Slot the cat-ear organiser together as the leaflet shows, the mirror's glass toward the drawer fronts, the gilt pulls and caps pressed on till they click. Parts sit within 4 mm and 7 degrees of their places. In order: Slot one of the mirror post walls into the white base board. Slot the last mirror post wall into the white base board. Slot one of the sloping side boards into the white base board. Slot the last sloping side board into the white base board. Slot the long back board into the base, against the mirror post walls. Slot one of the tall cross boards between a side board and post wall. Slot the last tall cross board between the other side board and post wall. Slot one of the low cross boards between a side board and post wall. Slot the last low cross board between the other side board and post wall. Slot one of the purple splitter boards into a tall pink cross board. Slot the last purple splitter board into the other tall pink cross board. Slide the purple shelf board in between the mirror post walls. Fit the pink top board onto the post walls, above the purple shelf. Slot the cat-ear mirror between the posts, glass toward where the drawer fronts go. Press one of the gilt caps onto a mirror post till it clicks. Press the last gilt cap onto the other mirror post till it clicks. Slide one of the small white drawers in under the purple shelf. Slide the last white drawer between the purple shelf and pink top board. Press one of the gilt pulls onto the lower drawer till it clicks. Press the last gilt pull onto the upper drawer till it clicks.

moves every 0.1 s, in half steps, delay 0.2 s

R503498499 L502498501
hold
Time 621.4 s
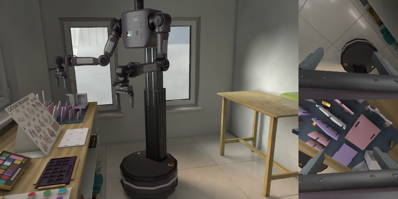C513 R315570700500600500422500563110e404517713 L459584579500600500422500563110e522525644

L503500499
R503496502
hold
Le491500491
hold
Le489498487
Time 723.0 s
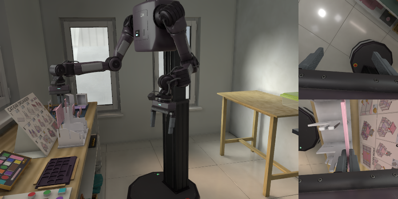C513 R368578560500600500402500482004e440520613 L510589484487599489436500577110e557522562

R502506504
R502504502
R500504502
R500504502
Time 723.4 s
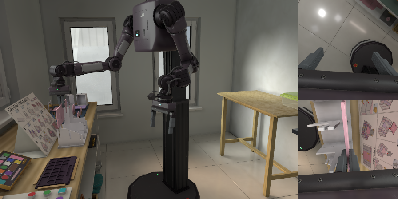C513 R368579560500600500402500483004e440520613 L510589484487599489436500577110e557522562

R502504502
R502504502
R502506502
R502506502
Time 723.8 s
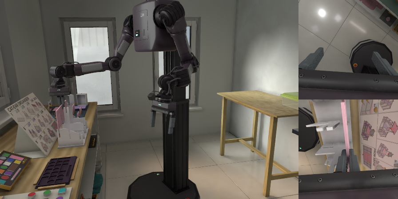C513 R368580560500600500402500483004e440520614 L510589484487599489436500577110e557522562

R502508502
R502508502
R502508502
R502508502
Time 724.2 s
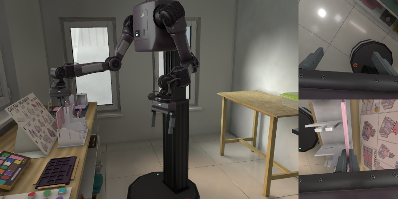C513 R368583560500600500402500483004e439519614 L510589484487599489436500577110e557522562

R502508502
R502508502
R502508500
R502508500
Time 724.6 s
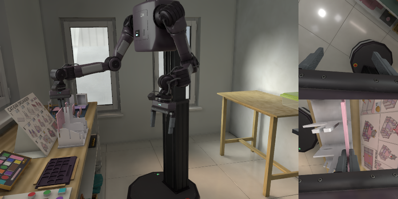C513 R368585560500600500402500483004e439519614 L510589484487599489436500577110e557522562

R502508502
R502508502
R502508502
R502506502
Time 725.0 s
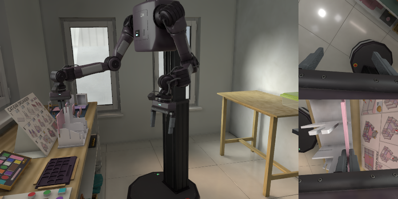C513 R368587560500600500402500483004e438519614 L510589484487599489436500577110e557522562

R502506502
R502508500
R500508500
R500508502
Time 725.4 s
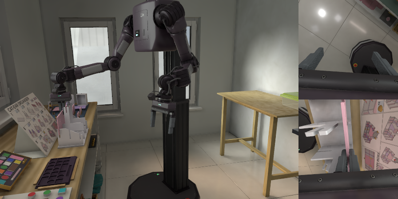C513 R368589560500600500402500483004e438519614 L510589484487599489436500577110e557522562

R502506502
R502504502
hold
hold
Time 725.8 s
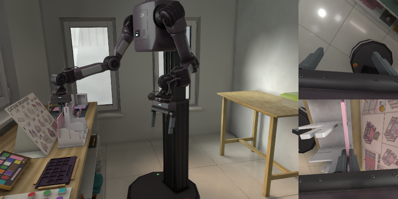C513 R368591560500600500402500483004e437518614 L510589484487599489436500577110e557522562

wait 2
R502500500
hold
R502500500
R502502500
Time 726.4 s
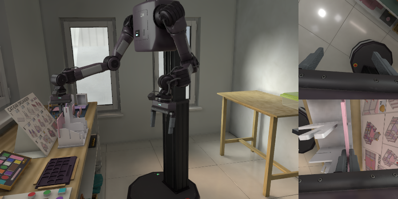C513 R368592559500600500402500483004e437518614 L510589484487599489436500577110e557522562

R502502500
R502502502
R502502502
R502504502
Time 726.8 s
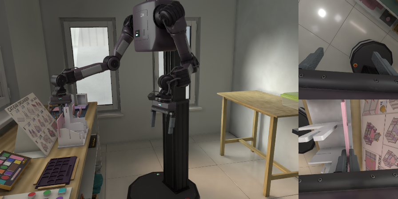C513 R368592559500600500402500483004e437518614 L510589484487599489436500577110e557522562

R502506502
R502508502
R502508502
R500508502
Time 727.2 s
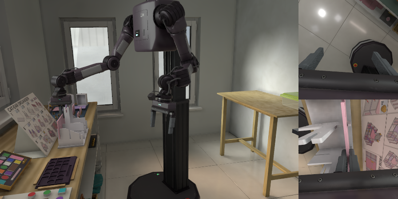C513 R369594559500600500402500483004e437518614 L510589484487599489436500577110e557522562

R502508502
R502508502
R500508502
R500508502
